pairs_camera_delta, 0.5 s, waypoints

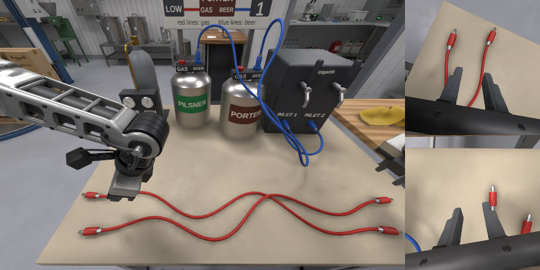R 514 108 402, 37 55 75, 30 69 -66, 32. L -205 131 358, -55 63 55, -13 -72 68, 33. Base. Head 1 42. Camera 448, 0 -75 -67

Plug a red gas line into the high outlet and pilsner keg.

R: position x=+6 y=+41 z=-7 rotation rx=-5.5 ry=+6.9 rz=+10.5 | L: position x=-40 y=+74 z=-11 rotation rx=-5.8 ry=-5.2 rz=+11.7 | base forward=+0 left=+0 turn_left=+0.1 | head pan=-0.1 tilt=-0.1
